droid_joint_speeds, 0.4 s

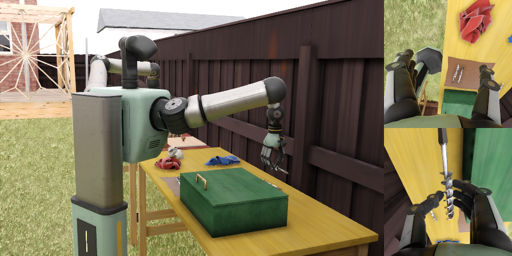R joints 122 56 -126 95 -79 15 -22, 532 -408 190, 1 -1 -100, -84 54 -1, 16, tips 0 -18 145, 23 16 147, 0 16 147, -23 16 146. L joints 136 44 -132 96 -81 31 -78, 536 343 293, -1 0 -100, 87 -50 -1, 126, tips 0 76 145, 23 -74 147, 0 -74 147, -23 -74 147. Torso joints 747. Base. Camera -922 -1073 634, 78 60 -18, 62 -79 1

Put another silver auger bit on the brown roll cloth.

[-0.05, -0.40, 0.05, 0.17, 0.18, 0.10, 0.60, 0.99, 0.000, 0.000, 0.000, 0.000, 0.000, 0.000, 0.000, 0.000, 0.000, 0.000, 0.000, 0.000, 0.00, 0.00, 0.00, 0.00, 0.00, 0.00, 0.00, 0.00, 0.000, 0.000, 0.000, 0.000, 0.000, 0.000, 0.000, 0.000, 0.000, 0.000, 0.000, 0.000, 0.000, 0.000, 0.000, 0.000]
